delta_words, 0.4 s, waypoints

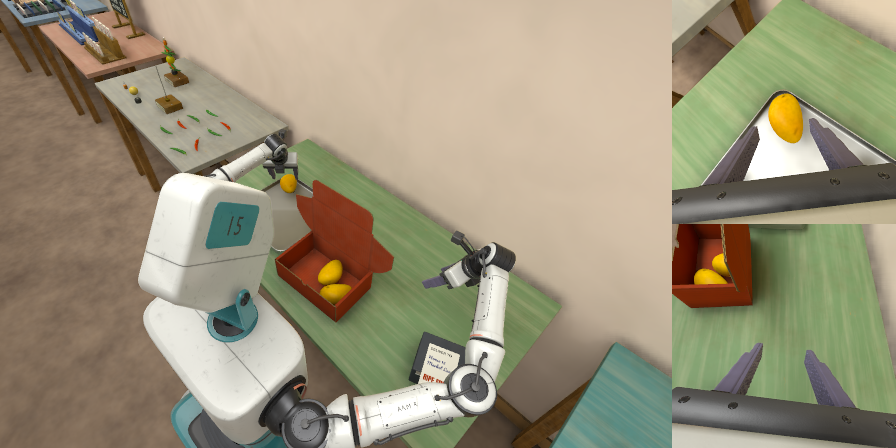R 298 884 632, -29 86 41, 82 -1 58, 68. L -204 942 1177, 0 88 47, 100 0 0, 81. Base. Camera 1046, 0 72 69, 100 0 0

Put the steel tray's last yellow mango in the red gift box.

R right 0 L right 2 down 77 away 39 tipaway 0 B500500500
